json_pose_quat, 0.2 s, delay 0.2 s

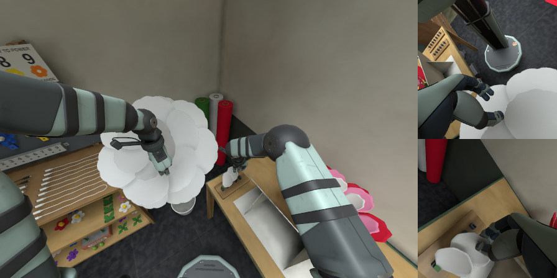R 553 -129 171, -17 23 -96, 56 -78 -29, 0, tips 13 32 104, 20 42 105, 6 41 105, -9 35 47. L 421 195 397, 39 32 -86, 62 60 51, 31, tips 13 -18 104, 20 -61 106, 5 -61 105, -8 -34 55. Base. Camera 137 3 826, 71 2 -71, 3 -100 0
{"right": {"position": [0.553, -0.129, 0.171], "rotation": [0.137, -0.942, -0.301, 0.047], "gripper": 0.000, "thumb": [0.013, 0.032, 0.104], "index": [0.020, 0.042, 0.105], "middle": [0.006, 0.041, 0.105], "ring": [-0.009, 0.035, 0.047]}, "left": {"position": [0.421, 0.195, 0.397], "rotation": [0.121, 0.383, 0.885, 0.235], "gripper": 0.031, "thumb": [0.013, -0.018, 0.104], "index": [0.020, -0.061, 0.106], "middle": [0.005, -0.061, 0.105], "ring": [-0.008, -0.034, 0.055]}, "base": [0.000, 0.000, 0.000]}

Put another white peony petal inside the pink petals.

{"right": {"position": [0.562, -0.139, 0.188], "thumb": [0.014, 0.041, 0.101], "index": [0.019, 0.039, 0.104], "middle": [0.005, 0.037, 0.103], "ring": [-0.009, 0.036, 0.047]}, "left": {"middle": [0.005, -0.061, 0.106]}}
